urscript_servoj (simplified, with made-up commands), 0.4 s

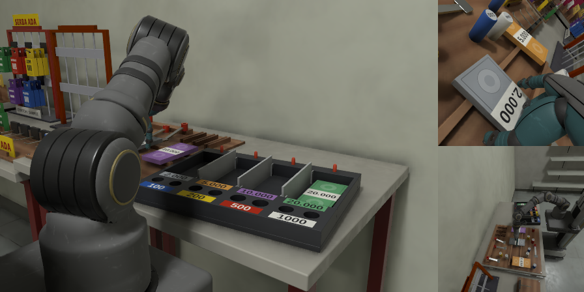R joints -18 53 29 61 7 50 -60, 485 387 23, 0 -6 -100, 1 100 -6, 39, tips 18 17 105, 20 106 96, 4 30 61. Torso joints 442. Base. Camera -201 -401 324, 76 59 -29, 61 -79 -1
servoj([-0.3216, 0.9282, 0.4983, 1.0632, 0.1172, 0.8706, -1.0539])
rq_move(132)
set_thumb([0.018, 0.017, 0.105])
set_index([0.020, 0.106, 0.096])
set_middle([0.004, 0.030, 0.061])
set_torso([0.442])
set_base([0.000, 0.000, 0.0000])

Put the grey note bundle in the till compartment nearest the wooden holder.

servoj([-0.3442, 0.9230, 0.4938, 1.0015, 0.1103, 0.9283, -1.0279])
set_thumb([0.019, 0.017, 0.105])
